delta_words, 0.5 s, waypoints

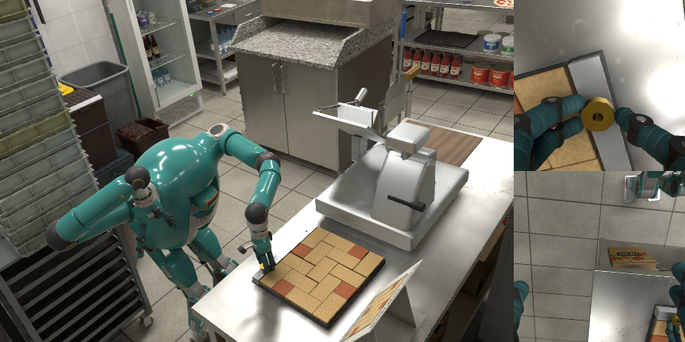R -425 929 1053, 0 100 0, 55 0 84, 126, tips 0 -75 146, 12 74 147, -12 74 147. L -107 1137 1102, 0 100 1, -47 -1 88, 27, tips 0 23 146, 12 -22 147, -12 -21 146. Base. Camera 1190, -6 56 83, 99 12 0

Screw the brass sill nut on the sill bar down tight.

R right 0i500500500 L left 1 near 1 ccw 65 open 5t500502500i500498500m500498500 B500500500
